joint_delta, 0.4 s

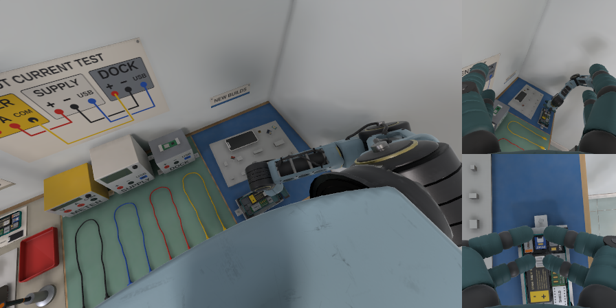R joints 21 59 -77 127 26 -102 -103, 232 -294 73, -3 -48 -88, -100 8 -1, 9, tips 19 -13 109, 19 12 109, -19 12 109, -19 -11 109. L joints 42 52 18 93 -51 94 -99, 426 312 652, 25 -96 -7, -88 -26 40, 112, tips 19 66 131, 19 -66 131, -19 -66 131, -19 66 131. Torso joints 899. Base. Head -28 60. Camera 110 -31 720, 44 -24 -87, -48 -88 0

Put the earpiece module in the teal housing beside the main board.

R591366625293649480523505t500498500i500504500m500503500r500496500 L500500501500500500500500 B500500500
